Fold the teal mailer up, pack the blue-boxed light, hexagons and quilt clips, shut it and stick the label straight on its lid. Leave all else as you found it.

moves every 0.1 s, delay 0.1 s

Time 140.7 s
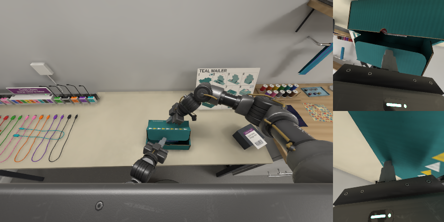C555 R504667348450586502497501400000e593599319 L500667322541542581411500545000e413645242 E500555

hold
hold
R499505497 L499504500
R498508496 L499510499
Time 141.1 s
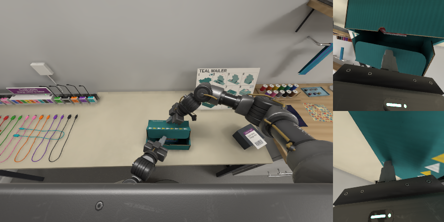C555 R504667348450586502497501400000e593599319 L500667323541543581411500545000e413645244 E500555

R498511495 L499514497500499500500
R498512495 L499513496
R499513495 L499511495
R499514495 L499509495
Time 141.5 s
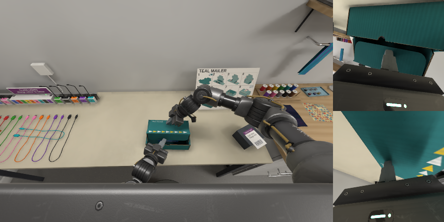C554 R503670347450586502497500400000e592600319 L500673321540543581410500545000e413645243 E500555

R499515496 L499507496
R499515496 L499505497
L500501499
L499498500
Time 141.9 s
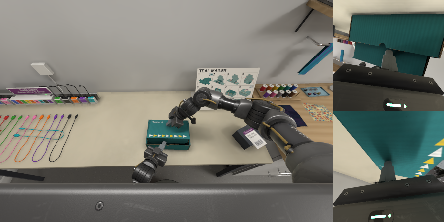C554 R503672346449586502497500400000e593602318 L499676319540543581411500545000e413645241 E500555

L496494494
R499509499 L492492487
R499511499 L490490483
R499510500 L491490480
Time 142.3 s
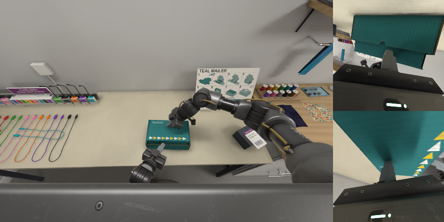C555 R503674345450586501498500400000e592603317 L498674315540543581410500545000e411644238 E500555

R499509500 L491490480
R499508500 L492492481e490496487
R499506500 L494495489
R499506501
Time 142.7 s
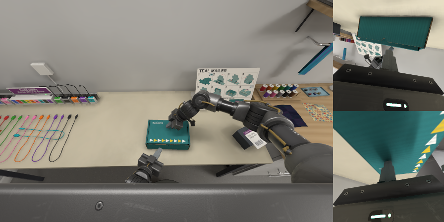C554 R503676345450586501498500400000e592604317 L494670307540542581411500545000e407643231 E500555

R499507501
R500507501
R500506501
hold
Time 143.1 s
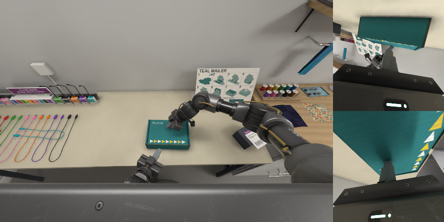C554 R503678345450586501498500400000e591605316 L494670307540542581410500544000e407642231 E500555

hold
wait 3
L500501502
hold
hold
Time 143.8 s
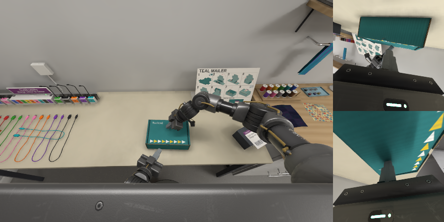C554 R503678345449586501498500400000e592605316 L494670307540542581410500544000e407642231 E500555

hold
R500502500
R500496500e501494504
R504483499 L501498504
R510470498501500500510 L503495506500501500500
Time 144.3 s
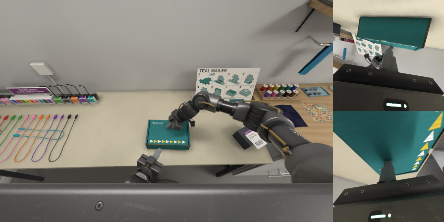C555 R504676344450587501498500400000e592604316 L494670307540542581410500544000e407642230 E500555

R519471496505499500507 L507491512498508504500
R529479494510498501508 L510488517495516508500
R539488493513498501500 L514484525494521510500
R545493492515498502506 L516481529493523511500
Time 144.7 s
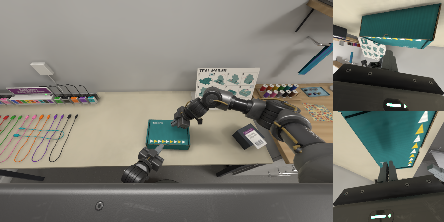C554 R513666343449586509499510400006e602599316 L497666313548549573418496557000e404642240 E500555

R543495492514498502500 L514481528493522511500
R537496492511499501500 L510484523494518510500
R533496493510499501500 L507487520495516508500
R533495492510499501500 L507487520495517508500
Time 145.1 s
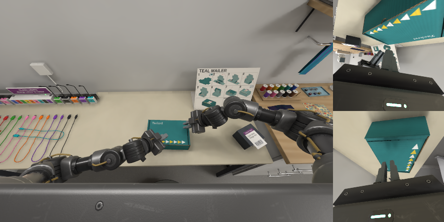C555 R529663339448582523501528404010e622599303 L503658323558561554438491578000e395631273 E500555

R536495492511498501500 L508486522494518509500
R539495492512498501506 L509485524493519511500
R545495491514498502500 L511482527492521512500e527441567
R550493489516498502509 L511479530492524513500
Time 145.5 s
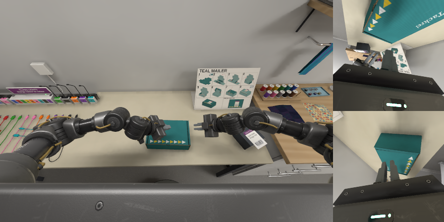C555 R545661336446577535503543410010e637596288 L507652333561572534461490591000e399612304 E500555

R552492487516498502500 L510479529492524513500
R552492487516498502503e532471449 L509480527492522512500
R552492488517498502500e526469454 L508482523494518510500
R552492489517498502503e520470460 L506486518495514508500
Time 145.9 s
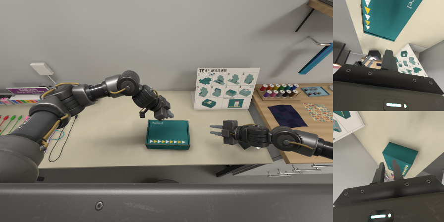C555 R566658331443565549504562422022e652588266 L510644345554584507493497600000e412590324 E500555

R552492488517498502500e515472466 L503492510497508505500
R552491488517498502503 L501496504
R552491488517498501500
R551491487517498502503
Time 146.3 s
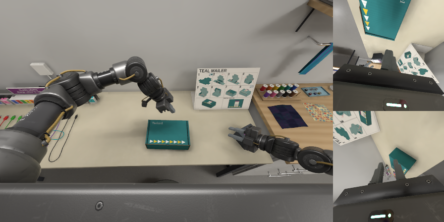C555 R585655327440553560504577437028e659575251 L512641348549587498503500600000e420581329 E500555

R552492487517499502500
R552492488516499502504
R553492488516498502500
R552492488516498502503
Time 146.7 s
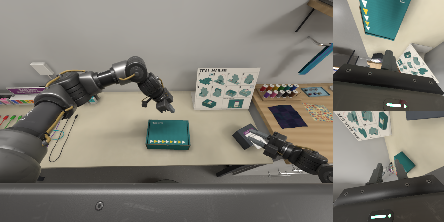C555 R610651321437534570504591459035e661569245 L512641348550587499503500600000e420581329 E500555

R551492487517499502500
R551492487517499503503
R548492488516498503500 L500500500
R543493490514498502503
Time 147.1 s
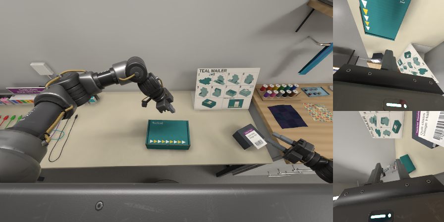C555 R632647315434515574503598482041e660575243 L512641348550587499503500600000e420581329 E500555

R534495491511499502500e479555485
R524496494509499502500e476553483
R518498494506501502500e477544486
R510500496
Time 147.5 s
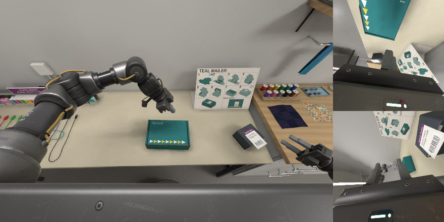C555 R643644312432504573502600497044e652596238 L512641348550587499503500600000e420581329 E500555

R503500499
hold
hold
hold
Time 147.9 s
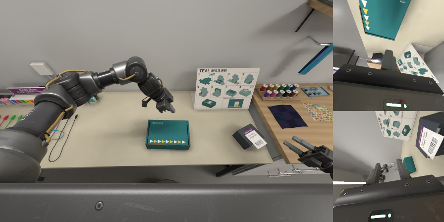C555 R646644311433502574501600499044e648602236 L512641349550587499503500600000e421581329 E500555

R500500500500500500500
L499500499
L499500498
hold
hold
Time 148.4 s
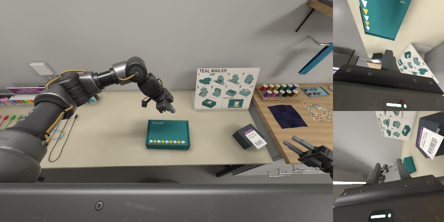C555 R646644311433502574501600499044e648602236 L512641348550587499503500600000e420581329 E500555

hold
R499501500 L500501500
R499506500e501505500 L500506500e500506500
R500514500e501514500 L500514500e499514500
R500522500e500523500 L500522500e499522500
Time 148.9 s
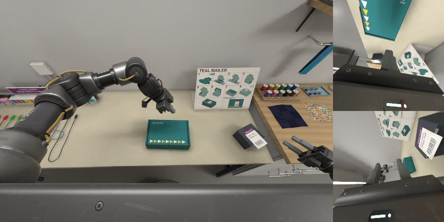C554 R646645311433502574501600499044e648602236 L512641348550587499503500600000e420580329 E500555

R500527500e497529500 L500527501e499526499
R500528500e495531500 L500529500e500527499
R500526500e497527500 L499526500e500525499
R500522500e500523500 L499522500e499522500
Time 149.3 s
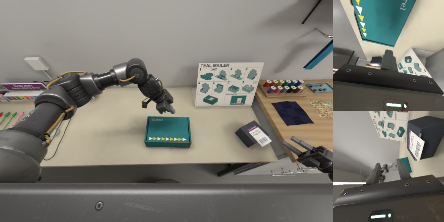C555 R646646311433502574501600499044e647603236 L512642348550587499503500600000e420581329 E500555

R500521500e502520500 L500520500e499522500
R500517500e505515500 L500517499e499520501
R500511500e505508500 L500510500e499513501
L500503500
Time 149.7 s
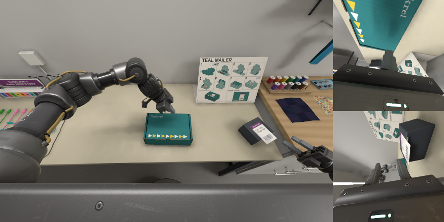C555 R646645311433502574501600499044e648603236 L512641348550587499503500600000e420582329 E500555

hold
R499499499
hold
R500500500500500500497
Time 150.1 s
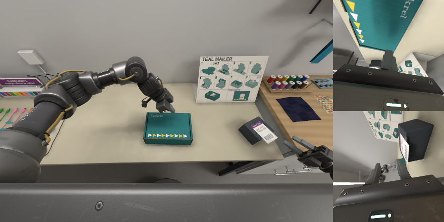C555 R646644311433502574501600499044e649602236 L512640348550587499503500600000e420581329 E500555

R500512500
R498529500500501500492e481527498
R495536501e478530501
R494531504500501500492
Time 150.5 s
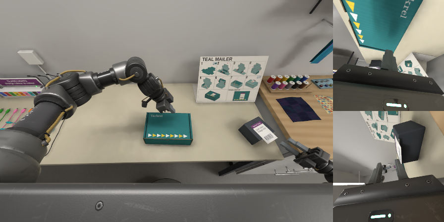C555 R646650311433502574501600499036e645608236 L512641348550587499503500600000e420581329 E500555

R492522509
R488515513498499501494
R483510517e498504507
R480506520500498508478e501500505
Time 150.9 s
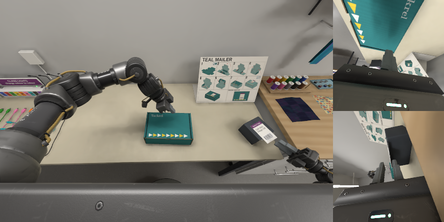C554 R645659315436507576509600499022e642613240 L512641349550587499503500600000e421581330 E500555

R478504518e498503503 L501501503
R480504511
R481502509500495511500
R482502509
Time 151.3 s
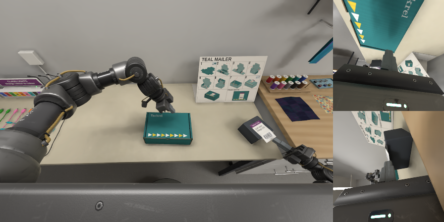C554 R643659319437508577511599499000e646607242 L512640349550587499503499600000e420581331 E500555

hold
R488503502
hold
hold
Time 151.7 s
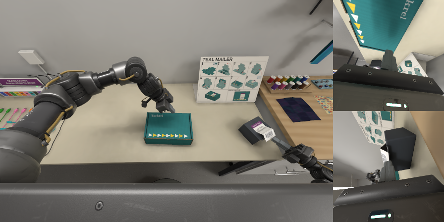C554 R642659319437507577510600499000e646607242 L512640348550587499503500600000e421581330 E500555

R488503501 L503501502
R490499499 L505501503
R493492497 L506501504
R496482495 L504501503500501500500
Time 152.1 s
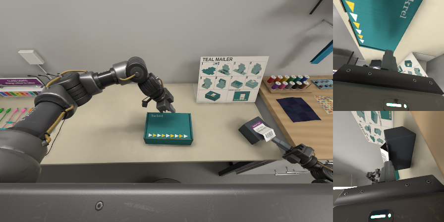C554 R642659318435508576509600498000e646607241 L513641349550587499503500600000e421581330 E500555

R499472493e509486486
R500464491e518469485
R497460493e522457487
R489463496501501501500
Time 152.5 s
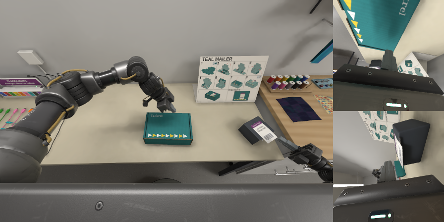C555 R641648315434503575502600498000e650599236 L513641349550587498504500600000e421581330 E500555

R480470499500503501500
R468476502500505501500
R457480504500505500500
R450484505500505500500
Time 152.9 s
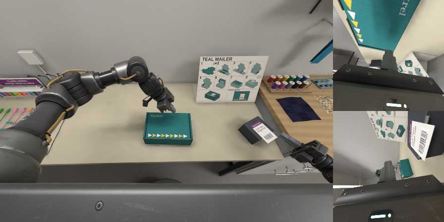C555 R631636315438502578501600498000e658579236 L513641349550587498503500600000e421581329 E500555

R449488505500505500500
R448493505500504500500
R448496505500504500500
R449499505500505500500
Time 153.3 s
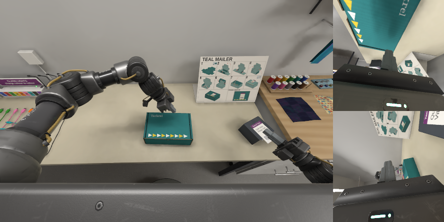C555 R610631317443502582501600498000e661571238 L513641349550587498503500600000e422581330 E500555

R448500505500505500500
R447500505500505500500
R448500506500504500500
R448501506500504500500
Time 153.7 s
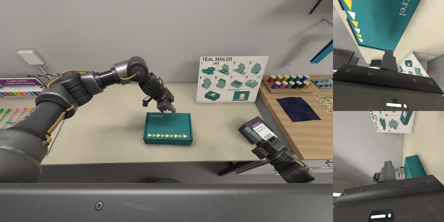C555 R589631319450502586501600498000e658581236 L513641349550587498503500600000e422581330 E500555

R449500505500505500500
R448500505500505500500
R448500505500505500500
R447500505500504500500e461556499
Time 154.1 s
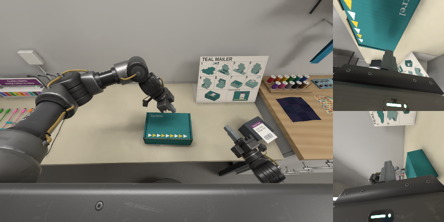C555 R567631322456502590501600498000e649600233 L513641349550587498503500600000e421581330 E500555

R448500505500504500500e455554500
R448501506500505500500e448553499
R449501505500505500500e442550498
R449505505500505500500
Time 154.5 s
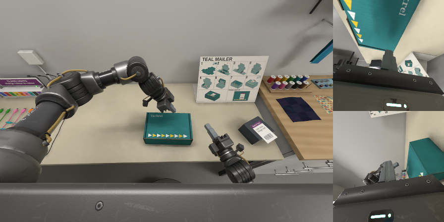C555 R546632324462502593500600498000e630624233 L513641349550587498503500600000e421581330 E500555

R449509505500505500500
R451515505500505500500
R453519504500505500500
R458523503499504500500
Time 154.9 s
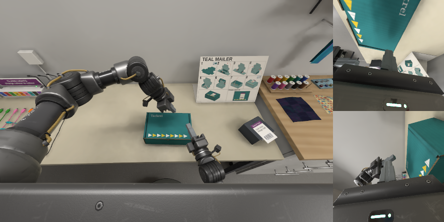C555 R525636326469501595500600499000e604640231 L513641349550587498503500600000e422581330 E500555

R464525503499504500500
R473523503500503500500
R480519502500502500500
R489511501
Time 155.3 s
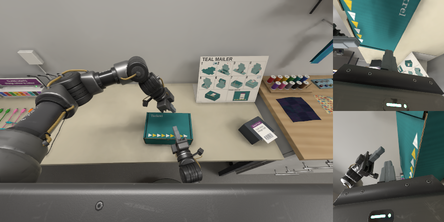C555 R511645328474501597500600499000e584646230 L513641349550587498503500600000e422581330 E500555

R496504500
hold
hold
R511490498499500499510e512498502
R522481497498499499508
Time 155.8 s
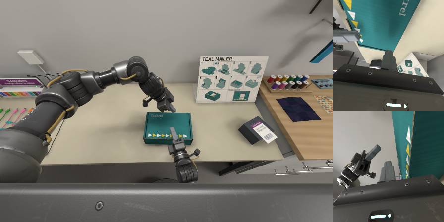C555 R509647328475502597500600498000e580646230 L513641349550587498503500600000e421581330 E500555

R534475496497498499500
R542474495496498499510
R546476494496497498500
R548481494496497499506
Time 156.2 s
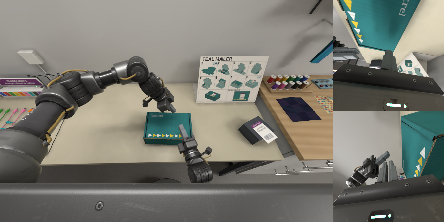C555 R522638326473506596502600494007e594644230 L513641349550587498503500600000e422581330 E500555

R550488494496497499500
R552493494496498499503
R552497494497498498500e565457505
R553499493497498498503
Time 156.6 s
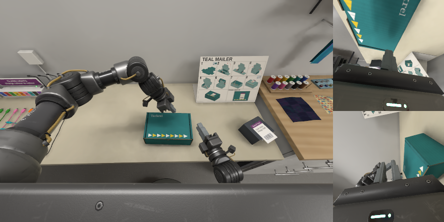C555 R542632323469513594504599488016e618632229 L513641349550587498503500600000e422581330 E500555

R552501494496498499500
R552501493496497499503
R552501493496497498500
R552502493496498498503
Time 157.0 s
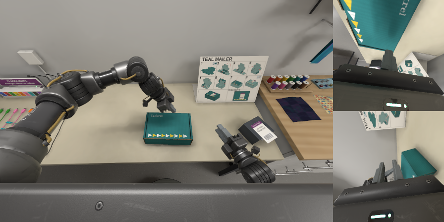C555 R561632321466518592506598483022e644609232 L513641349550587498503500600000e421581330 E500555

R552501494496498499500
R553501494496498499503
R552501494496497498500
R552501493496497498504
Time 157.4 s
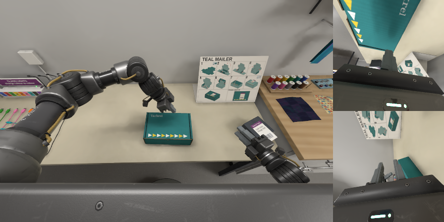C555 R586633318463525589509597477028e658580236 L513641349550587498503500600000e421581330 E500555

R552502493496498498500
R553502493496498498503
R552504493496498499500
R552506493496498499503
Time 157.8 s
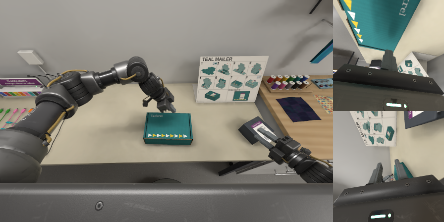C555 R608634315460531586513595472035e662558243 L513641349550587498503500600000e421581330 E500555

R551511494496498499500
R549516494496498498503
R546519494497498498500
R540520494497498498503
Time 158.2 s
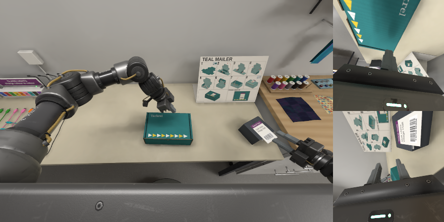C555 R629638312457536583516593467041e662551245 L513641349550587498503500600000e421581330 E500555

R532520495497499499500
R524517497497499499500
R512509499
R504503500
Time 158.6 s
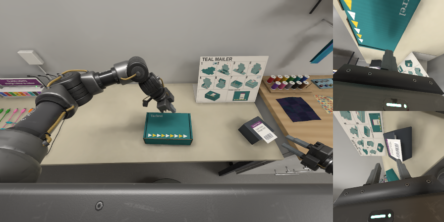C555 R643646310455540580518591464044e662557243 L513641349550587498503500600000e421581330 E500555

hold
hold
hold
hold
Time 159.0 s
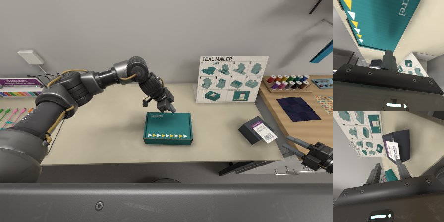C555 R644646310455541580518591463044e662557242 L513641349550587498503500600000e422581330 E500555

R500516501500500500497
R499531503500500500491
R497533507
R495524511500500500493
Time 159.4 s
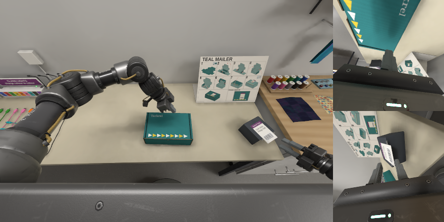C555 R644655311455541580518591463035e662564240 L513641349550587498503500600000e422581330 E500555

R492514514
R490505516500500500495
R490500516
R491499514500500500493
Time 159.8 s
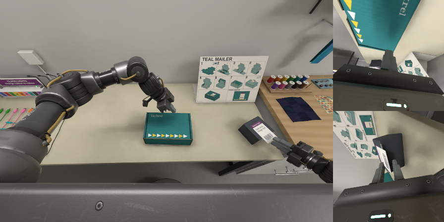C555 R641660317455541580518591464023e660572239 L513641349550587498503500600000e421581330 E500555

R495497510
R498495504
R500495500
hold
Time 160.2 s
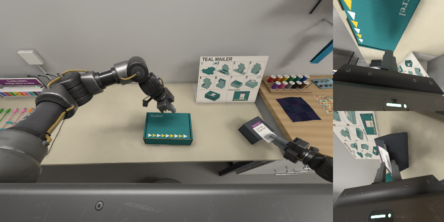C555 R639658320455540580518591464016e660572240 L513641349550587498503500600000e421581330 E500555

hold
R500500500500500500484
hold
hold
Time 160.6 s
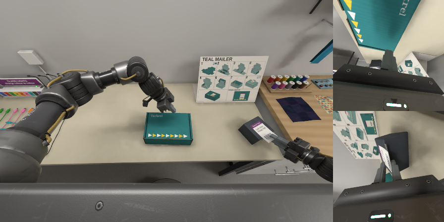C555 R639658320455540580518591464016e660571240 L513641349550587498503500600000e421581330 E500555

hold
hold
hold
hold
hold
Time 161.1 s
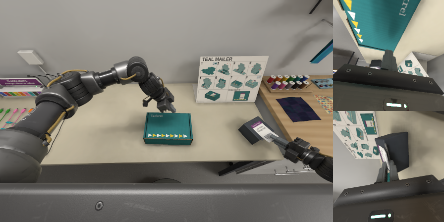C555 R639658320455540580518592464001e660571240 L513641349550587498503500600000e421581330 E500555

hold
hold
R501495496501500501500 L498499498500499500500
R503490494504500502500 L497499497
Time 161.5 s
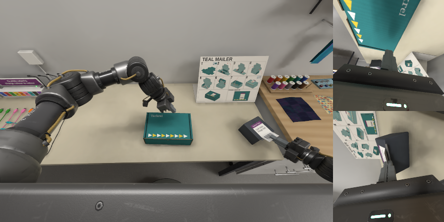C555 R639658320455540580518592464000e661571240 L513641349550587498503500600000e422581330 E500555

R505483492508500504500 L497499497499499499500
R505480491511500505500
R505478491514500507500 L500500500500500500500
R504477492516500508500
